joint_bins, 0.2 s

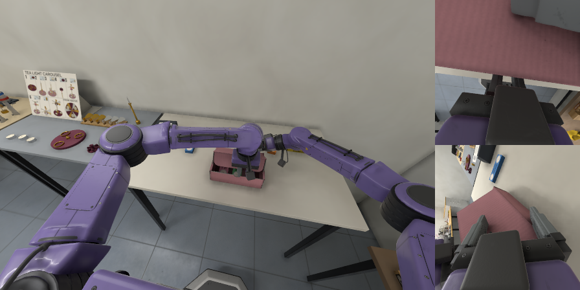R joints 90 30 74 64 -6 -59 -18, 638 -36 101, 7 85 -52, 63 -44 -64, 94. L joints 99 16 82 89 -56 -97 103, 499 -19 98, 8 -4 -100, 1 -100 4, 22. Torso joints 679. Base. Head 11 44. Camera 130 16 599, 71 14 -69, 19 -98 0

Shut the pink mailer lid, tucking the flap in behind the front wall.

128 134 129 139 121 141 116 255 131 126 123 133 114 132 135 61 127 128 128 128 128 128
